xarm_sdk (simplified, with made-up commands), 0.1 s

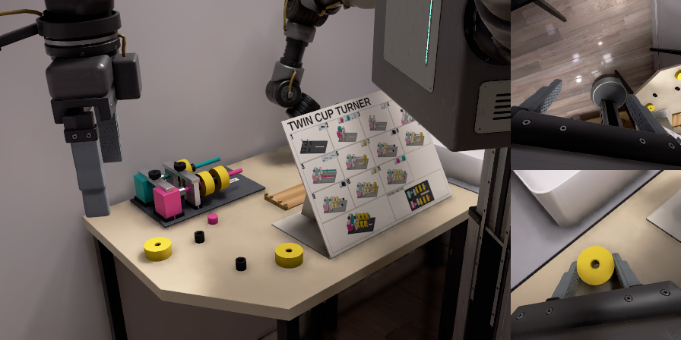R 33 -606 16, -71 -1 -71, -2 100 0, 54. L 560 332 439, 0 0 -100, 0 -100 0, 110. Camera 466 846 668, -9 -90 -42, -99 12 -4
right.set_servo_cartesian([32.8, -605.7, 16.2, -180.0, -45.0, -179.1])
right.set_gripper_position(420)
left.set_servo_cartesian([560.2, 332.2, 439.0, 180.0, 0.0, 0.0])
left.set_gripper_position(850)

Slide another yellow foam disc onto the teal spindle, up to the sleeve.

right.set_servo_cartesian([32.8, -605.8, 16.5, -180.0, -45.0, -179.1])
right.set_gripper_position(370)
left.set_servo_cartesian([560.2, 332.3, 438.9, 180.0, 0.0, 0.1])
